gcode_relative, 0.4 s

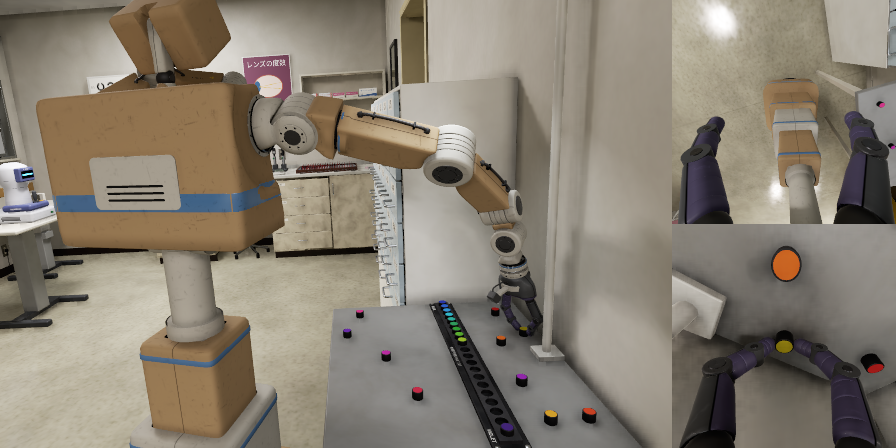R 248 -719 21, 17 -17 -97, 71 71 0, 19, tips 0 -18 146, 0 18 147. L 407 48 330, 0 0 -100, 0 -100 0, 126, tips 0 75 146, 0 -74 147. Base. Camera -816 -608 523, 93 29 -22, 29 -96 -6

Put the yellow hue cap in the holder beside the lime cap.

T1 G91 G1 X-0.7 Y0.4 Z2.5 A0.0 B0.0 C0.5 S0.8
T1 M100 (thumb) 0.0 8.1 -3.4
T1 M100 (index) 0.0 -13.5 -5.6
